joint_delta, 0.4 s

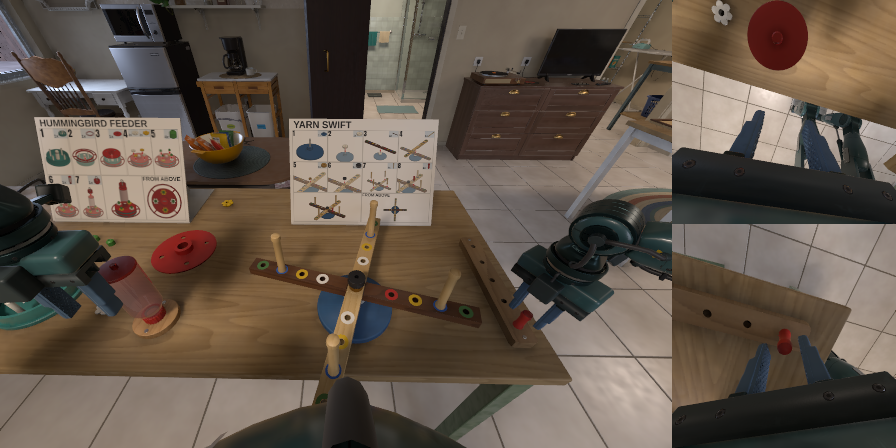R joints 78 75 -87 116 -97 83 -79, 384 -344 927, 1 0 -100, -86 -51 0, 36. L joints 102 90 -89 133 -81 100 -131, 296 351 1042, 0 0 -100, 10 -100 0, 48. Torso joints 415. Base. Camera 114 3 1353, 77 3 -64, 4 -100 0

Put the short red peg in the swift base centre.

R483495492494484479502500 B500500500
